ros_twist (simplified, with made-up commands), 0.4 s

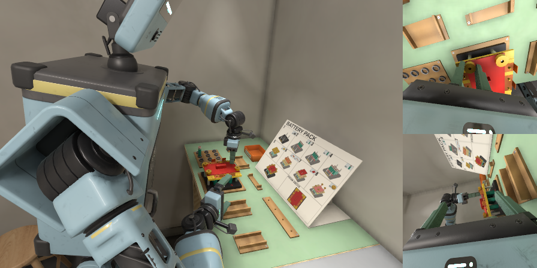R 327 62 128, 61 79 0, 1 -1 -100, 110. L 406 336 96, 0 0 -100, -34 -94 0, 25. Base. Camera 183 -563 633, 7 91 -40, 100 -8 0

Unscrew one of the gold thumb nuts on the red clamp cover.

right_twist: {linear: {x: 0.000, y: 0.000, z: 0.000}, angular: {x: 0.00, y: 0.00, z: 0.00}}
right_gripper: {position: 0.110}
left_twist: {linear: {x: 0.000, y: 0.000, z: 0.000}, angular: {x: 0.00, y: 0.00, z: 2.06}}
left_gripper: {position: 0.015}
cmd_vel: {linear: {x: 0.000, y: 0.000}, angular: {z: 0.000}}
